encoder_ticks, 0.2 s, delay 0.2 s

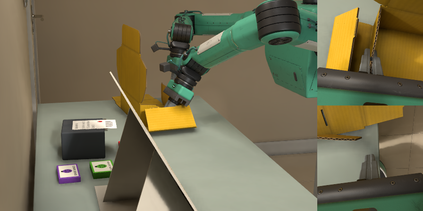R joints 84 54 -86 127 79 -85 70, 486 -203 34, 17 7 -98, 5 -100 -6, 0. L joints 108 31 -120 114 60 -64 96, 615 122 22, 53 3 -84, 5 -100 0, 3. Torso joints 494. Base. Camera 1026 1623 495, -25 -93 -26, -97 26 0
3006,2667,1072,3495,2942,1084,2849,0,3274,2401,682,3342,2736,1317,3141,3,494,0,0,2048

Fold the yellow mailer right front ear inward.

2995,2576,1070,3461,2925,1071,2904,0,3267,2398,676,3346,2709,1314,3159,0,493,0,0,2048
